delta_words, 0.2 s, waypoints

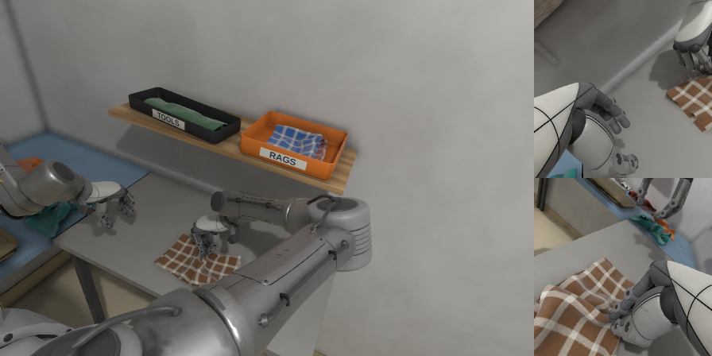R -96 720 621, -2 100 1, -96 -2 26, 0, tips 17 39 134, 27 51 135, 7 55 136, -11 52 132. L -339 624 625, 3 100 8, -47 9 -88, 40, tips 14 -23 134, 25 -79 135, 7 -79 135, -12 -79 132. Base. Camera 752, 7 57 82, 99 -13 0

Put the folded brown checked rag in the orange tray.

R left 1 up 11 near 3 tipaway 0t502522492i495489495m500491496r500501500 L right 0 open 1t500500500m500500501r500499501 B500500500
